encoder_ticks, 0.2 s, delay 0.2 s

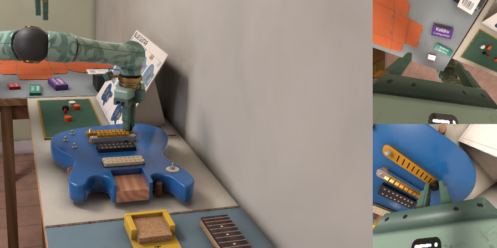R joints 126 58 -125 76 -103 94 -147, 557 -463 87, 0 0 -100, 76 65 0, 21. L joints 146 53 -112 94 163 -129 85, 490 319 292, 0 0 -100, 0 -100 0, 110. Torso joints 236. Base. Camera -8 -1820 627, 46 82 -34, 88 -47 7
3477,2712,625,2910,877,3119,376,21,3711,2650,779,3116,3898,582,3018,110,236,0,0,2048

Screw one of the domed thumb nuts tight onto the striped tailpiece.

3449,2721,672,2910,845,3144,1011,17,3712,2650,779,3116,3898,582,3018,110,236,0,0,2048
